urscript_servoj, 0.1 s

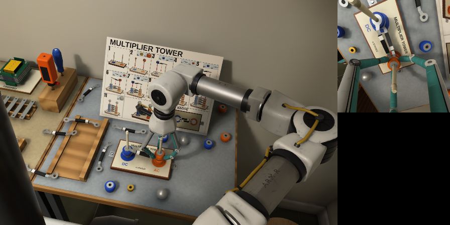R joints 109 42 -107 108 -84 79 -65, 476 -108 59, 0 0 -100, 64 -77 0, 30, tips 0 -20 199, 19 11 199, -20 11 199. Torso joints 270. Base. Camera -75 -163 870, 67 5 -74, 17 -98 9
servoj([1.8997, 0.7297, -1.8624, 1.8929, -1.4607, 1.3872, -1.1372])
rq_move(211)
set_thumb([0.000, -0.020, 0.199])
set_index([0.019, 0.011, 0.199])
set_middle([-0.020, 0.011, 0.199])
set_torso([0.270])
set_base([0.000, 0.000, 0.0000])

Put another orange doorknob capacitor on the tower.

servoj([1.9157, 0.7327, -1.8506, 1.8932, -1.4426, 1.4058, -1.1455])
rq_move(206)
set_thumb([0.000, -0.023, 0.199])
set_index([0.020, 0.012, 0.199])
set_middle([-0.021, 0.012, 0.199])
